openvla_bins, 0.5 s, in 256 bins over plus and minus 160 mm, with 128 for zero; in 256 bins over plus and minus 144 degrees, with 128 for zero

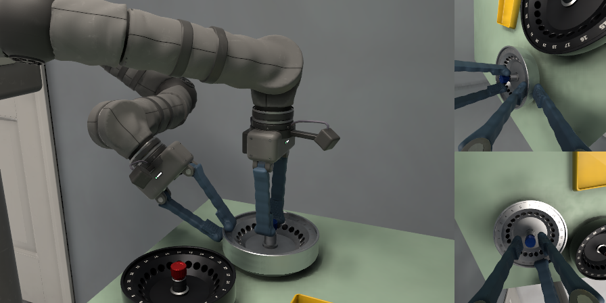R 71 114 753, 1 95 31, -43 28 -86, 32. L -8 130 777, 71 70 4, -66 64 39, 12. Camera 407, 0 -95 -31

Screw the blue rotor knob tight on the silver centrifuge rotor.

128 128 128 128 128 128 1 128 128 128 128 128 128 20
